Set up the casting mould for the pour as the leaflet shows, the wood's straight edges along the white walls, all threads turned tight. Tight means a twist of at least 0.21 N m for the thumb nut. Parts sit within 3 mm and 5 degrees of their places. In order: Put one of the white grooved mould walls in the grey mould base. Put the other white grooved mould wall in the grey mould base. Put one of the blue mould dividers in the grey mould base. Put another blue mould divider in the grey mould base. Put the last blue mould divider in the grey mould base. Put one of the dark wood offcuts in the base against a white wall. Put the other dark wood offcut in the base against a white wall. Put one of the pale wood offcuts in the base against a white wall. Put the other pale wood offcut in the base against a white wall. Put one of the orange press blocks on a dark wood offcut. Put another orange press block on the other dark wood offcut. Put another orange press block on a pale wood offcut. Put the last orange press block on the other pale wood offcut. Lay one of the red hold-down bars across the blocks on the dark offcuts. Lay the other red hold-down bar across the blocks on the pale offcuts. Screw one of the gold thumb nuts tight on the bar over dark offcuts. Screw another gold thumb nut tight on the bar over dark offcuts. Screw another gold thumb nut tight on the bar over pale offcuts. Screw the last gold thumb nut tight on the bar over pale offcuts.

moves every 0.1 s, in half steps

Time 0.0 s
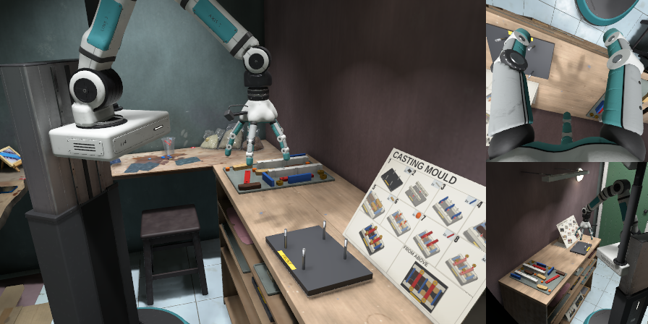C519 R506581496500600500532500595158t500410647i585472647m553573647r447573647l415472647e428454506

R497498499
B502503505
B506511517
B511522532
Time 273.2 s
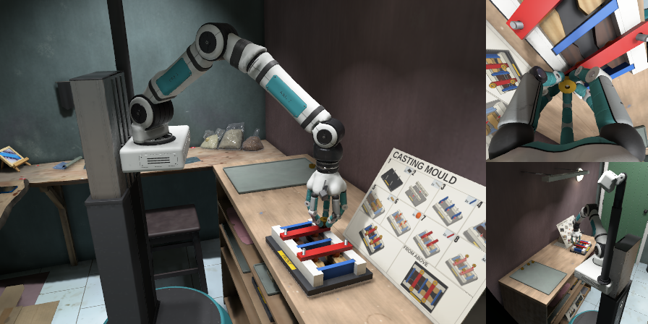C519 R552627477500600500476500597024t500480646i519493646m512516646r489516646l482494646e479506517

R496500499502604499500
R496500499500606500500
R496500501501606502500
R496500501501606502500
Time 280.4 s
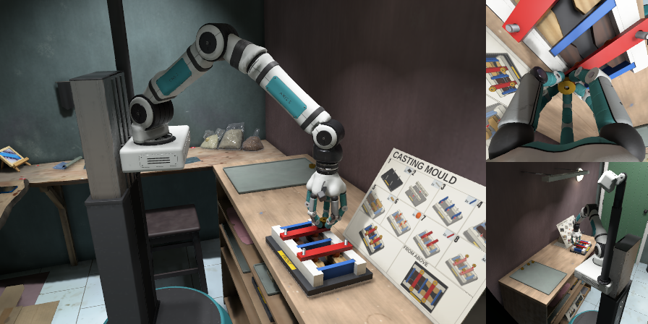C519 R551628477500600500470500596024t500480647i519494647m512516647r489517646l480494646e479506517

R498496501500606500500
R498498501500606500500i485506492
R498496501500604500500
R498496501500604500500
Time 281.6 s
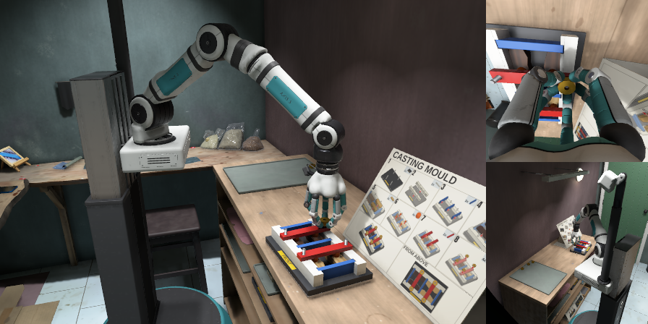C519 R551628477500600500586500449024t500480647i519494647m511516647r488517646l480494646e479506517

R496496501500606500500
R496496501500606500500
R496496501500604500500
R496496501500604500500m491485491
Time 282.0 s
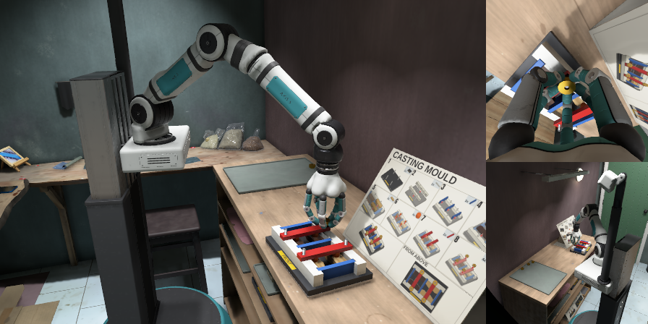C519 R551628477500600500514500401024t500480647i519494647m511516647r489516646l480494646e479506517

R496496501500606500500
R496496501500606500500
R496496501500604500500
R496496501500604500500
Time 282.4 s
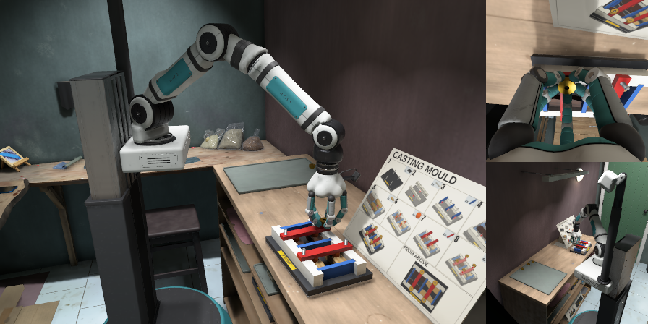C519 R551628476500600500439500421024t500480647i519494647m512516647r489516646l480494646e479506517

R496496501500606500500
R497496503500606500500
R497496503500604500500
R497496503500604500500
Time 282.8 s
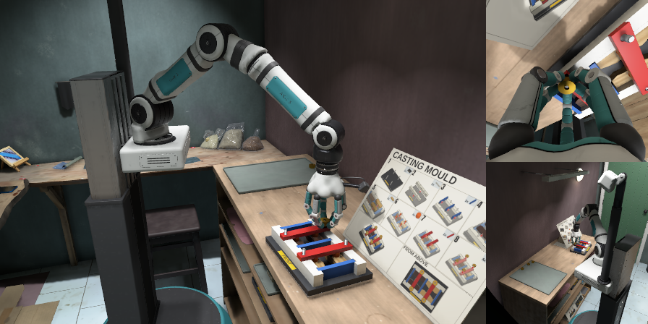C519 R551628476500600500402500479024t500480647i519494647m512516647r489516646l480494646e479506517

R496496501500596500500t500508496i489505494m493490494r505491495l510502495
R496496501500558500500t500502499i497502499m498497499r502497499l503501499
R497496503500520500500t500499500i501500500m501500500r500501500l499500500
R499496503m501501500r500501500
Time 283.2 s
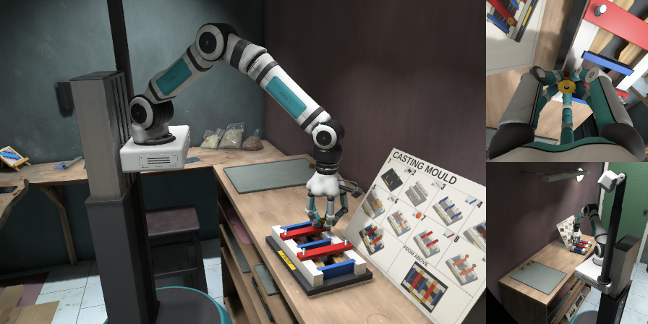C519 R551628477500600500403500525026t500478647i520493647m513516647r488517647l479493647e479506517

Ri500500499
Rt500500499i500500499m500501499r499501499l499500499
Rt500497499i503499499m501503499r498503499l497499499
Rt500494499i506498499m503505499r496504500l495498500
R498498501499476498500t500495500i505499500m503504500
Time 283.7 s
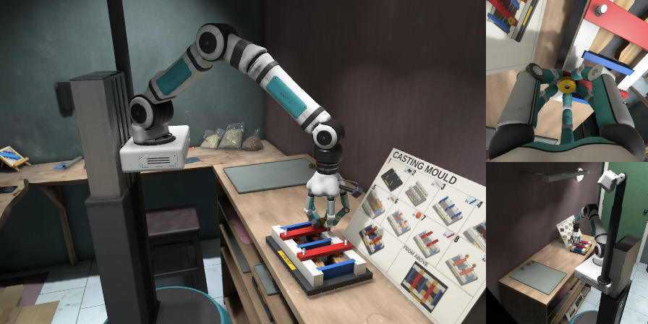C519 R551628477500600500403500522035t500474646i525492646m515520646r486521646l475492646e479506517

R498498501499434498500t500498500i503499500l498499501
R496498501500406500500
R496498501500398500500
R498498501500396500500i499500500
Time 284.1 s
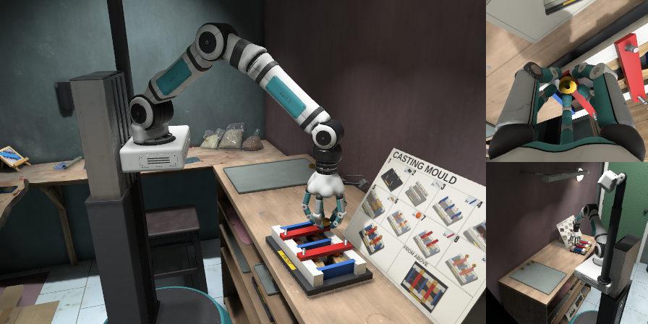C519 R551628477500600500411500455039t500473646i526491646m516522647r484522646l474492647e479506517

R497498499500394500500
R498498501500394500500
R498498501500396500500
R498498501499396498500
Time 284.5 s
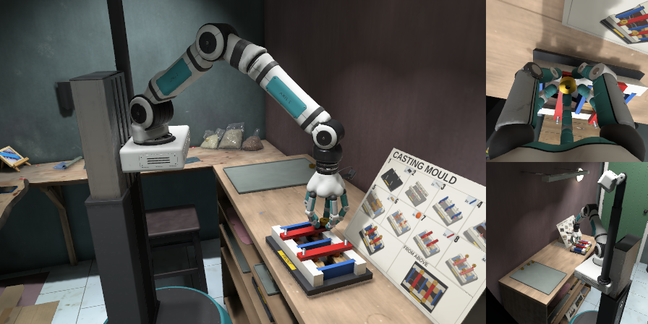C519 R551628477500600500471500404039t500473646i525491646m516522647r484522646l474492647e479506517

R498498501499396498500
R498496501500396500500
R498498501500396500500
R498498501500394500500
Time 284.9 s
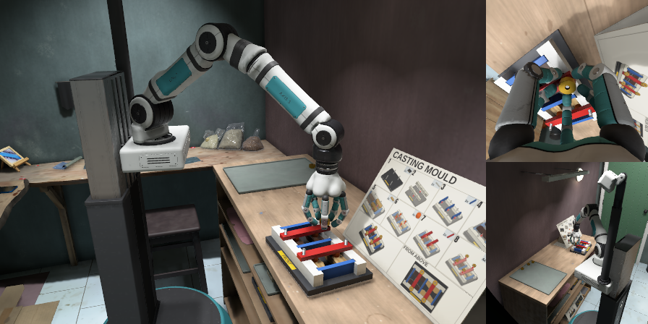C519 R551628477500600501539500408039t500473646i525491646m516522647r484522646l474492647e479506517

R498498501500394500500
R498498501500396500500
R498498501499396498500
R498498501499396498500
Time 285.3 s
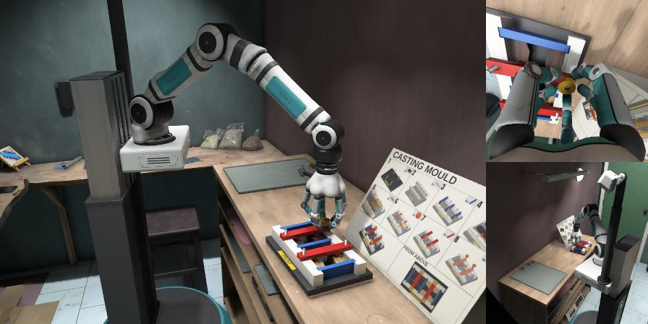C519 R551628477500600501596500474039t500473646i525491646m516522647r484522646l474492647e479506517

R498498501498396501500
R498498501498396501500
R498498501500394500500
R498496501500394500500
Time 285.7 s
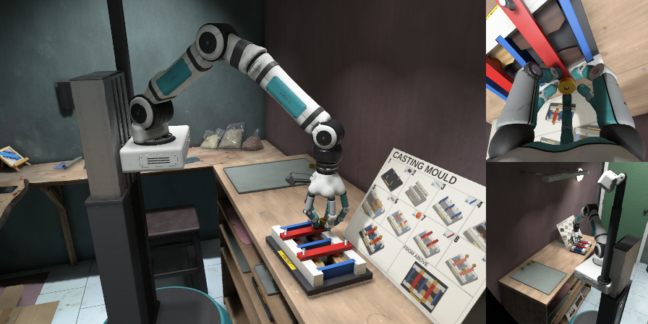C519 R551628477500600500586500551039t500473646i525491646m516522647r484522646l474492647e479506517

R498498501499396498500
R498498501499396498500
R498498501500396500500
R498498501500396500500
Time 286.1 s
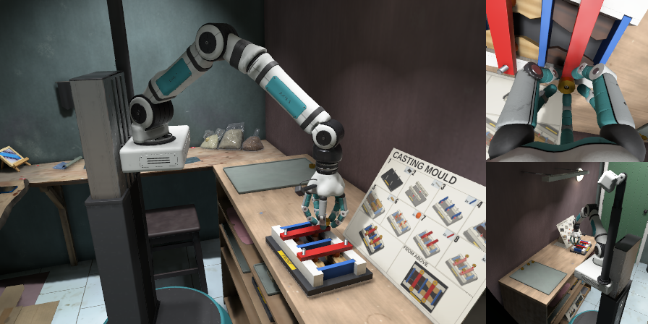C519 R551628477500600501533499594039t500473646i525491646m516522647r484522646l474492647e479506517

R498498501500396500500
R498498501497396499500
R498498501499394498500
R498496501500400500500t500501500i499501500m499499500r501499500l501500500
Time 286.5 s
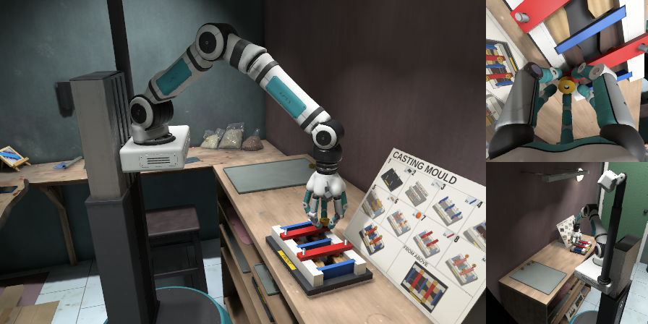C519 R551628477500600501447500585039t500473646i525491646m516522647r484522646l474492647e479506517

R498498501500434500500t500504500i496502500m497496500r503496500l505501500
R498498501500474500500
Rt500504500i496501500m497496500r503496500l505502500
Rt500504500i496501500m497496500r503496500l505502500
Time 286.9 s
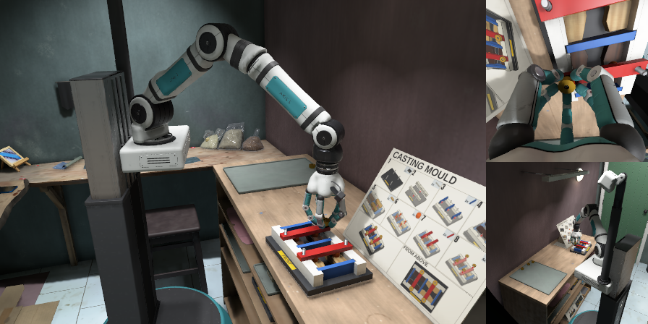C519 R551628477500600501431499572029t500477646i521493646m513518647r487518647l479493647e479506517

Rt500504500i496501500m497496500r503496500l505502500
Rt500499500i499500500m497496500r500499500l500500499
R498498501500504500500t500503498i495502497m496495497r503495497l506502496
R498500501500540500500t500508496i489504494m493491494r507491494l512504494
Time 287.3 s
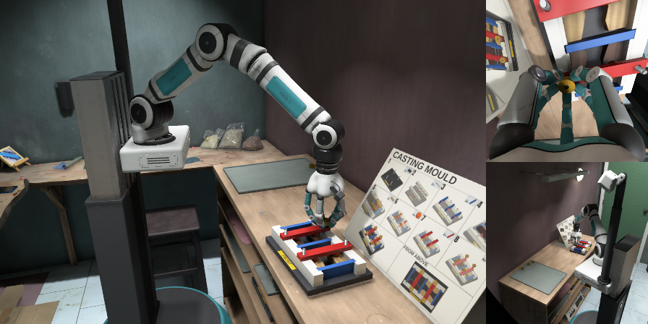C519 R551628477500600501435499576026t500478646i520493646m512516647r488516647l479493647e479506517

R498498501500582500500l513504494
R498498501500600500500m494492494r506491494
R498498501500604500500t500508496i488504494m492491493r506489494l513504493
R498496501500606500500t500509496i487505493m491489492r507488493l515504492
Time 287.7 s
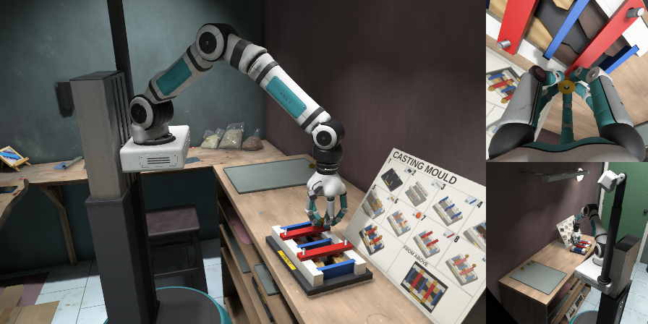C519 R551628477500600501505499600024t500479646i519493646m512516646r489516646l480494646e479506517

R498496501500606500500t500510495i486505492r507487492
R498496501500604500500
R496496501500604500500m491488492l515505492
R496496501500604500500
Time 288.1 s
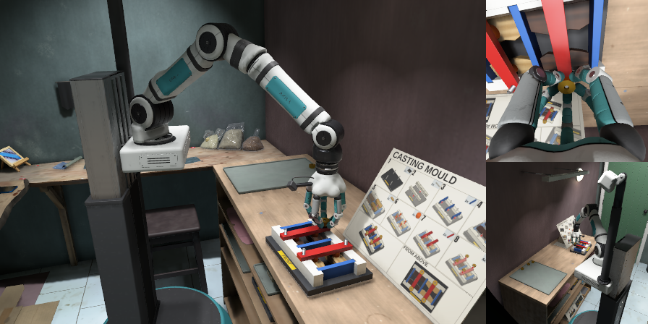C519 R551628477500600500575500566024t500480646i519494646m512516646r489516646l480494646e479506517

R496496501500606500500
R496496501500606500500
R496496501502604499500
R496496501502604499500
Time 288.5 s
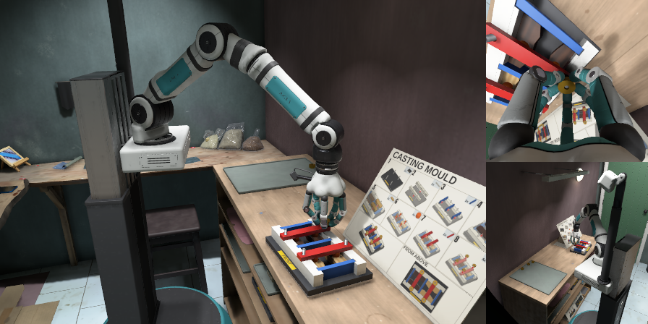C519 R551628477501600500600499493024t500480646i519494646m512516646r489516646l480494646e479505517

R496496501503606501500
R496496501501606502500
R496496501500604500500
R496496501500604500500
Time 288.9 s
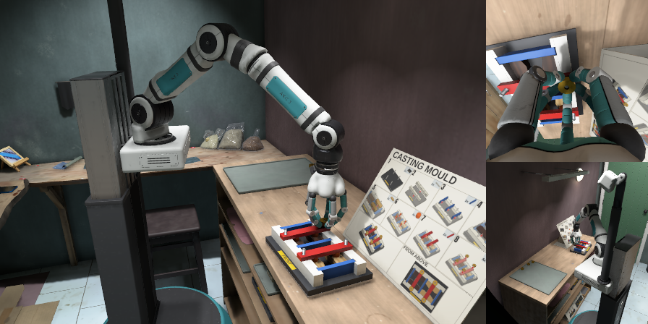C519 R551628476500600500564500423024t500480646i519494646m512516646r489516646l481494646e479506517

R496496501502606499500
R496496501502606499500
R496496501500604500500
R497496503500604500500m490489492r506486492l515504492
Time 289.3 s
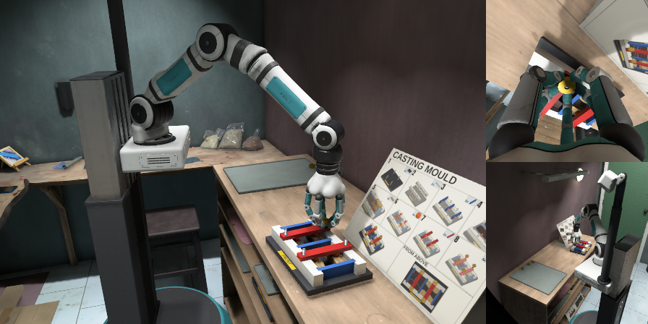C519 R551628476500600500490500401024t500480646i520494646m512515646r489516646l481494646e479506517

R497496503500606500500
R497496503500606500500
R497496503500604500500
R497494503500604500500
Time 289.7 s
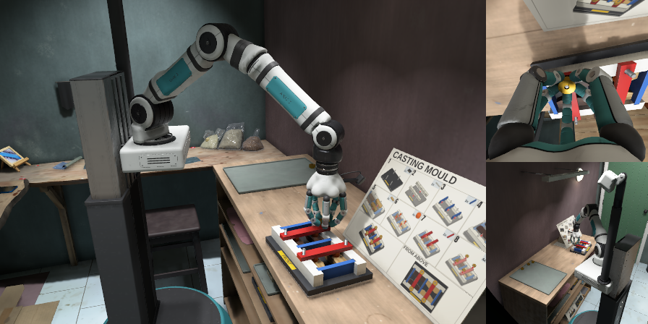C519 R551628476500600500421500438024t500480646i520494646m512516646r489516646l481493646e479506517

R497494503502606499500
R499496503502606499500
R499494503500604500500
R499494503500588500500t500506498i492503496m494493496r504492496l509503496
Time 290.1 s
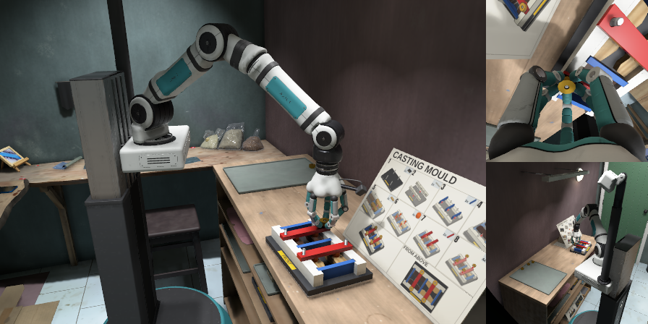C519 R551628477500600501401500512024t500480646i520494646m512516646r489516646l481493646e479506517

R499494503500550500500t500501499i498500499m499499499r501499499l502501499
Rt500499500i501500500m500501500r500501500l499500500
R498496501m500501500r499500500
Rt500499500r499500500
Ri500500499m500501499l499499499
Rt500496499i504499499m502503499r497503499l496498499
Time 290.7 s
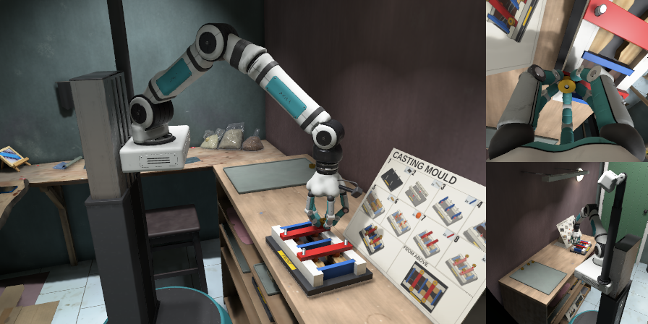C519 R551628477500600501403500525028t500477646i522493646m513517647r488518647l479493647e479506517

Rr498503499
R498498501500482500500t500498500i503499500m502503500r498503500l497499500
R498498501500440500500t500499501i501499501m502502501r498502501
R498498501499406498500l499500501
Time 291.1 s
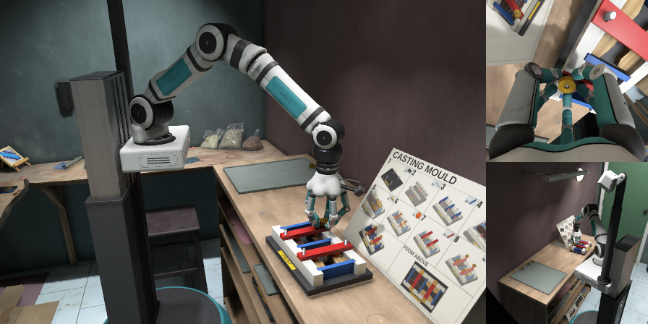C519 R551628477500600501400500505036t500474646i525492646m515521646r485521646l475491646e479506517

R498498501499396498500i500500501
R496498501500396500500
R496498501498396501500m500501500
R498498501500396500500
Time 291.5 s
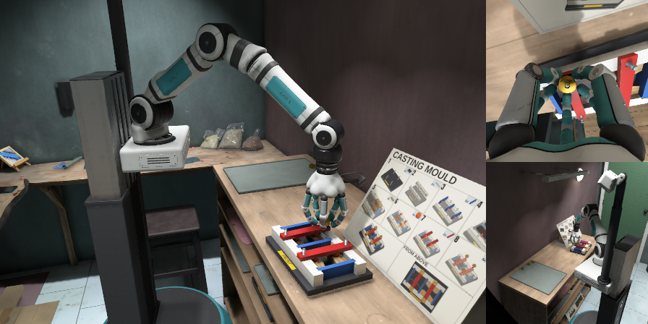C519 R551628477500600500427500432037t500474647i525492647m516521647r484521647l474491647e479506517

R498498501500396500500i501500500
R498498501499394498500
R498498501499394498500
R498498501500396500500
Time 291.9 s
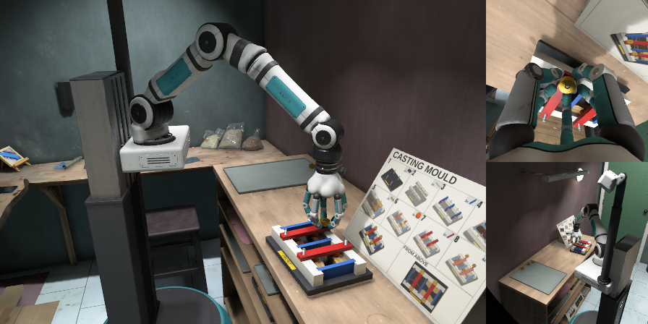C519 R551628477501600500498500400037t500474647i526492647m516522647r484521647l474491647e479505517

R498498501500396500500
R498498501500396500500
R498498501500396500500
R498498501500396500500
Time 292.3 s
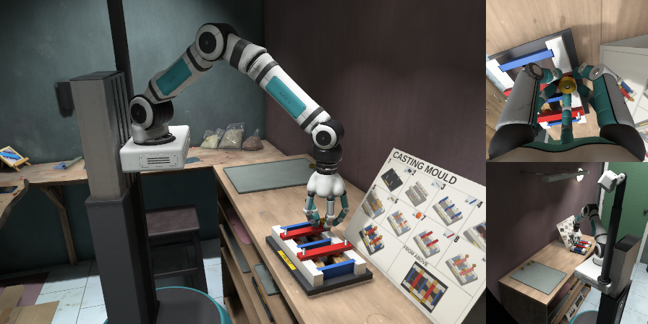C519 R551628477500600501570500429037t500474647i526492647m516522647r484521647l474491647e479506517

R498498501498396501500
R498498501497394499500
R498496501500394500500
R498496501500396500500
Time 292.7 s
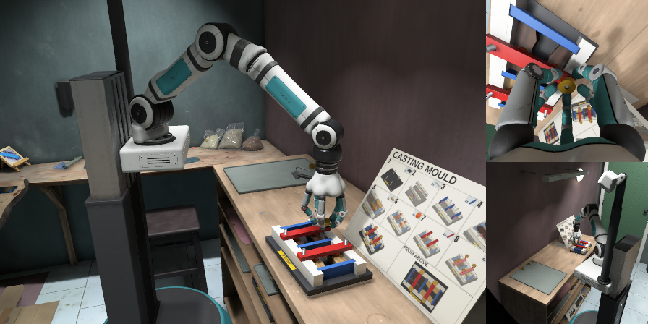C519 R551628477500600500600500501037t500474647i526492647m516522647r484521647l474491647e479506517

R498498501500396500500t500499500
R498498501500396500500
R498498501500396500500
R498498501499396498500
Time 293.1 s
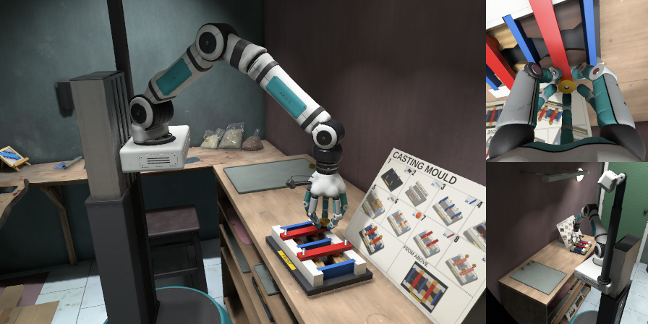C519 R551628477500600501569500572038t500473647i526492647m516522647r484521647l474491647e479506517

R498498501499396498500
R498498501500396500500
R498498501498394501500
R498498501499394498500
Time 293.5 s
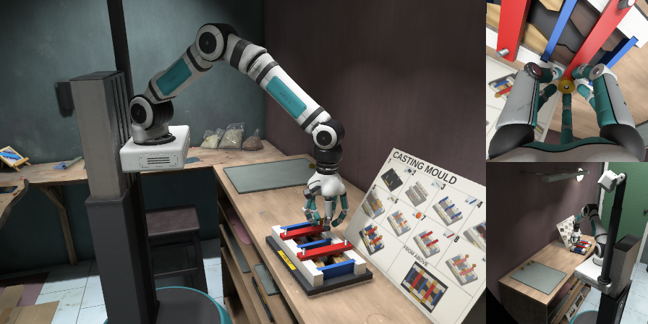C519 R551628477500600500497500600038t500473647i526492647m516522647r484521647l474491647e479506517

R498498501499396498500
R498498501500400500500t500501500i498500500m499499500r501499500l502501500
R499498503500430500500t500505500i495501500m497496500r503496500l505502500
R498498501500470500500l505502500
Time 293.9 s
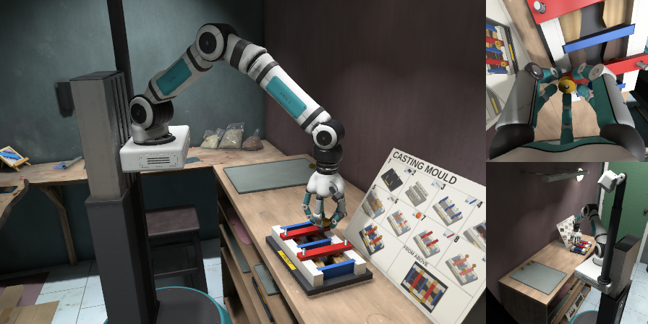C519 R551628477500600501434499575035t500474647i524492647m515521647r485520647l476492647e479506517

Rt500505500i495502500m497495500r503496500l506502500
Rt500505500i495502500m497495500r503496500l506502500
Rt500505500i494502500m497495500r503496500l501500500
Rt500502499i497501499m498498499r502498499l504501498
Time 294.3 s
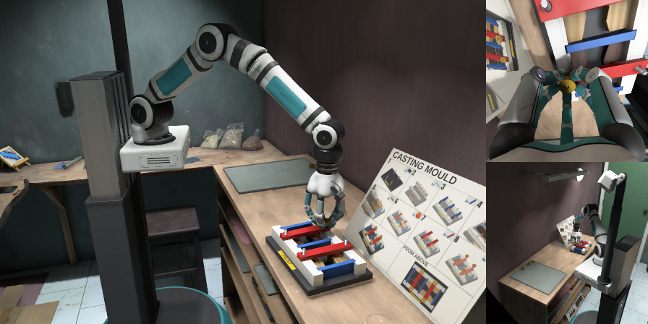C519 R551628477500600501431499573026t500479648i520493648m512517648r488517648l480493648e479506517

R498498501500502500500t500505497i492503495m495493495r505493495l510503495
R498500501500536500500t500509494i487504492m492489492r508489492l515505492
R498498501500578500500t500508496i488504494m493491494r507490494l513504493
R498496501500600500500i489503494
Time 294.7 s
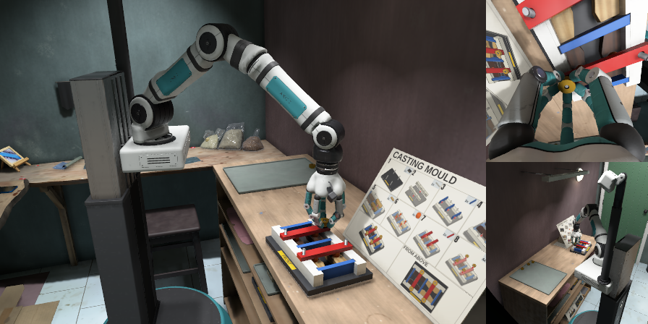C519 R551628477500600501455499589025t500479646i519494647m512516647r489516646l481494647e479506517

R498496501500604500500t500509496i488504494m492490494r506489494l514504493
R498496501500604500500t500510495i485505492m491488492r508487492l516505491
R496496501500606500500t500511495
R496496501500606500500
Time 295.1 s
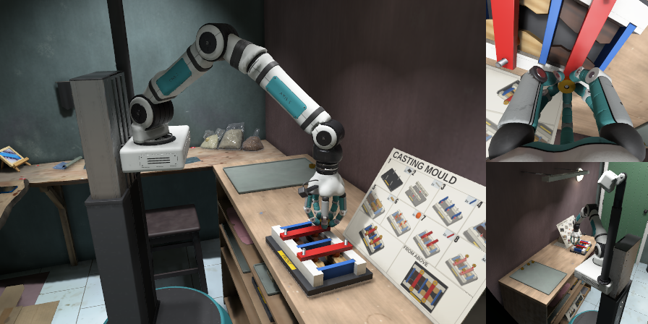C519 R551628477500600501523499597024t500479646i519494647m512516646r489516646l481494647e479506517

R496496501500604500500r508486492
R496496501500604500500
R496496501500606500500
R496496501501606502500
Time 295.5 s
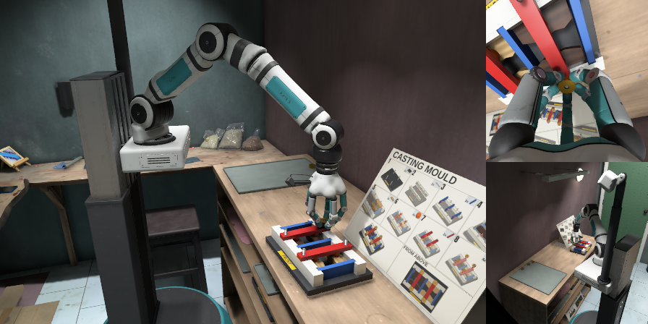C519 R551628477500600500591500542024t500480646i519494647m511516647r489517647l481494647e479505517

R496496501503604501500
R496496501502604499500
R496496501500606500500
R496496501500606500500i485503491
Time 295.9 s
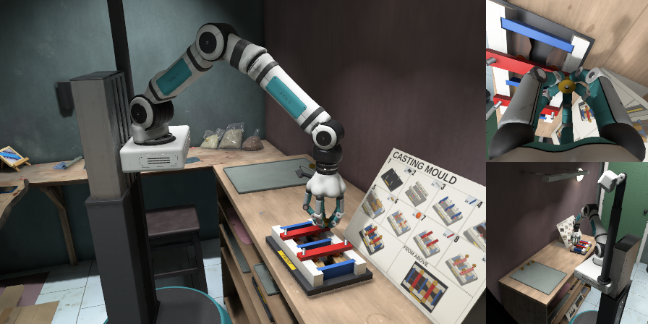C519 R551628477500600500593500464024t500480646i519494647m512516647r489517647l481494647e479506517

R496496501500604500500
R496496501500604500500
R496496501500606500500
R496496501502606499500
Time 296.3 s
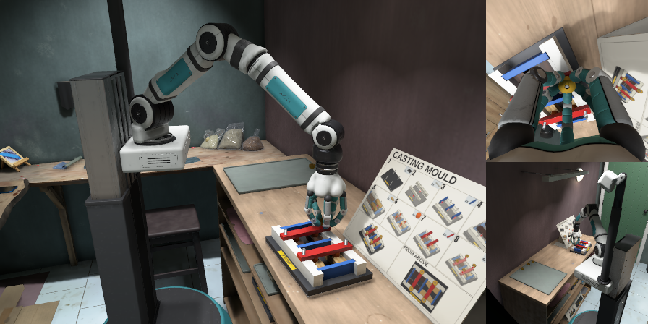C519 R551628476500600500540500408024t500480647i520494646m512516647r489517646l481494647e479506517

R497496503502604499500
R497496503500604500500i484504492m490488492r506485492
R497496503500606500500
R499496503502606499500
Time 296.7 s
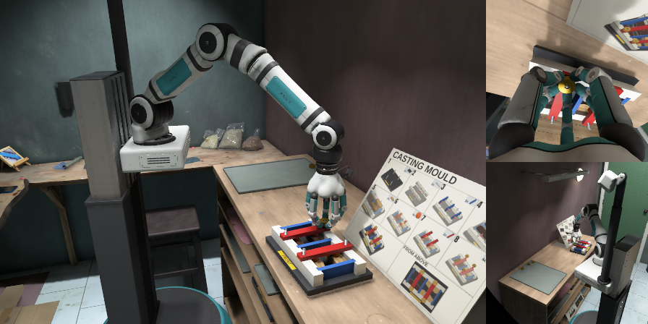C519 R551628476500600500462500408024t500480647i520494647m512516647r489516646l481494647e479506517

R498496501502604499500
R496496501500604500500
R499496503500606500500
R499496503500606500500
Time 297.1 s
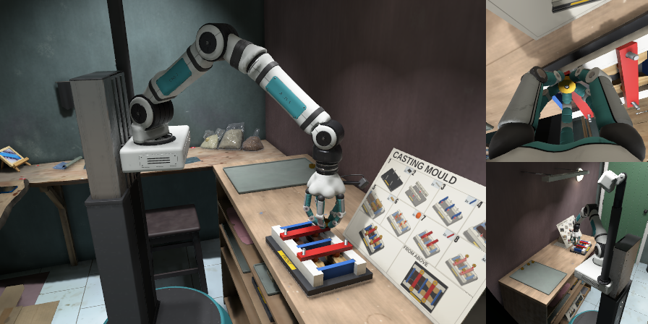C519 R551628477500600500407500463024t500480647i520494647m512516646r488516646l481494647e479506517

R498494501500604500500
R498494501500592500500t500507496i490502495m493492495r505491495l510504495
R498496501500554500500t500502499i497501499m498498499r501498499l503501499
R498496501500518500500t500499500i501500500m501500500r500501500l499500500
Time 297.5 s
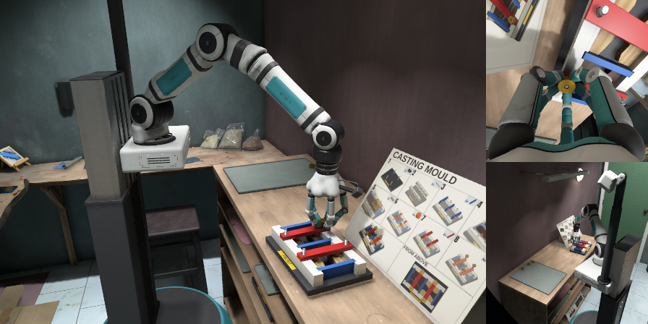C519 R551628477500600500403500523025t500479647i520494647m512516647r488516647l481493647e479506517

Rm501501500
Rt500499500i501500500r499500500
Rm500501499r499500499l500500499
Rt500497499i503499499m502503499r497502499l497499499
Rt500495499i505498499m503504499r496505499l494498499
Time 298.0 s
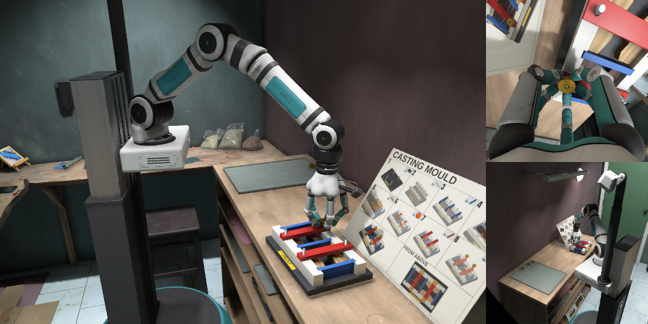C519 R551628477500600500403500526031t500476647i523493647m514519646r486519646l478493646e479506517

R498496501500476500500t500496500i504499500m503504500r497504500l495498500
R498498501500434500500l497499500
R498498501499406498500
R499498503499396498500
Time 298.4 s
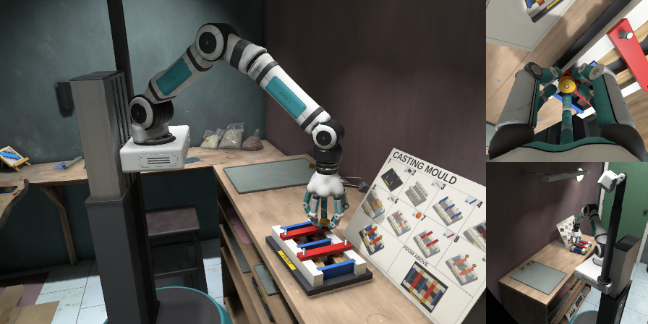C519 R551628477500600500403500474039t500473647i526492647m516522646r484522646l474491646e479506517

R496498501500394500500
R496498501500396500500
R498498501500396500500
R498498501500394500500
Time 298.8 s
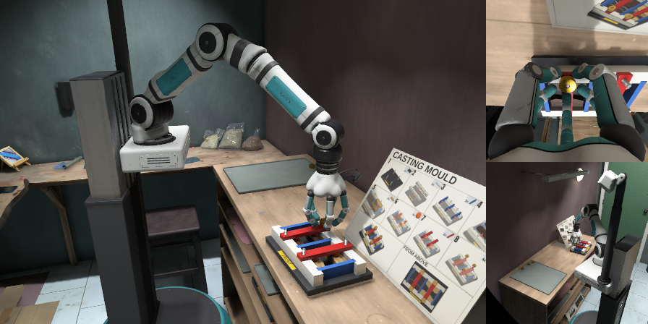C519 R551628477500600500452500412039t500473647i526492647m516522646r484522646l474491646e479506517

R498498501500394500500
R498498501499396498500
R498498501499396498500
R498498501500396500500
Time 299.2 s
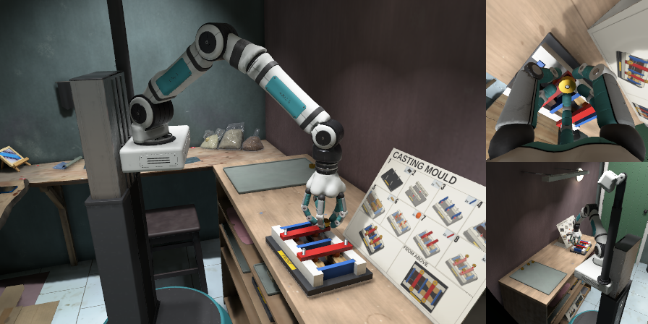C519 R551628477500600500529500404039t500473647i526492647m516522646r484522646l474491646e479506517

R498498501500396500500
R498498501500394500500
R498496501498394501500
R498498501498396501500
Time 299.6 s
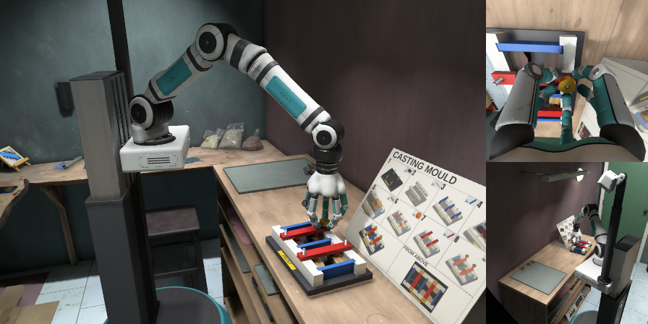C519 R551628477500600500584500446039t500473647i526492647m516522646r484522646l474491646e479506517

R498498501500396500500
R498498501500396500500
R498498501499396498500
R498498501500394500500
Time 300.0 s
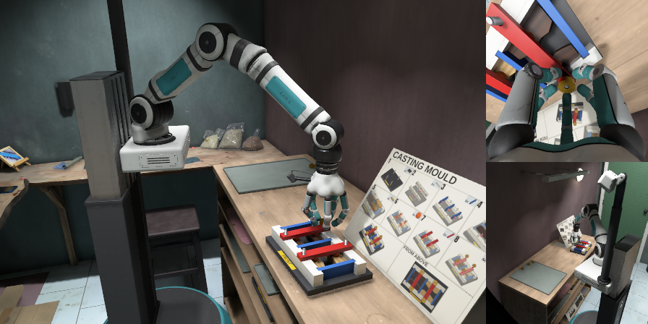C519 R551628477500600500595500532039t500473647i526492647m516522646r484522646l474491646e479506517

R498498501500394500500
R498498501500396500500
R498498501500396500500
R498498501500394500500
